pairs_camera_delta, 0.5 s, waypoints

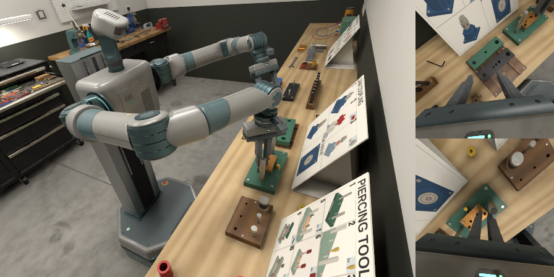R 193 82 798, 9 80 60, -98 19 -10, 15. L 296 -187 1047, 30 93 19, -87 35 -34, 71. Base. Camera 629, -10 -80 -59

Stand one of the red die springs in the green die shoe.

R: position x=-55 y=-30 z=-85 rotation rx=-4.2 ry=-1.7 rz=-3.2 grip=+15 | L: position x=+0 y=+0 z=+0 | base forward=+0 left=+0 turn_left=+0.0
